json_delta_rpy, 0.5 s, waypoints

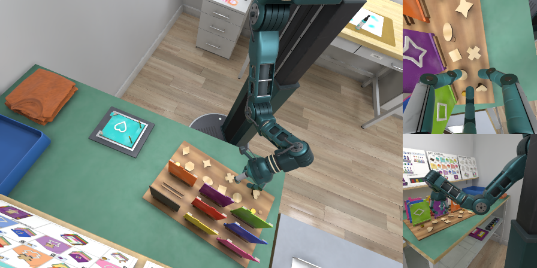R 203 451 110, 17 1 -99, -99 -1 -17, 37, tips 0 -27 152, 23 14 152, -23 13 152. Base. Camera 527 558 863, -25 -39 -89, -95 26 15

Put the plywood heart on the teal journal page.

{"arm": {"position": {"x": 0.4, "y": -0.5, "z": -27.2}, "thumb": {"thumb_x": 0.0, "thumb_y": -0.1, "thumb_z": 0.0}, "index": {"index_x": 0.1, "index_y": 0.1, "index_z": 0.0}, "middle": {"middle_x": 0.0, "middle_y": 0.1, "middle_z": -0.1}}, "base": {"forward": 0.3, "left": 0.0, "turn_left": 0.0}}
